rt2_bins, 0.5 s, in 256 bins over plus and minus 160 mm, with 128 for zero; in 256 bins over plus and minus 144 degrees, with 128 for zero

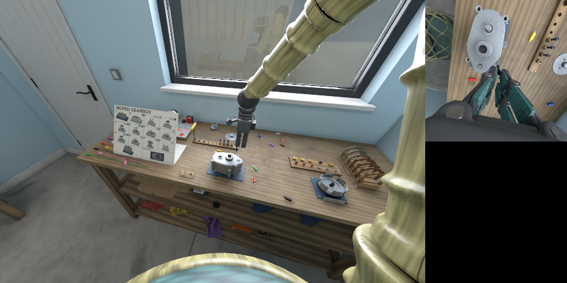R 663 -221 176, 2 0 -100, 93 -38 1, 9. Base. Camera 135 -11 619, 78 -10 -62, -13 -99 0

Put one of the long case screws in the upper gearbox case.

0 121 129 125 128 128 128 255 128 128 128
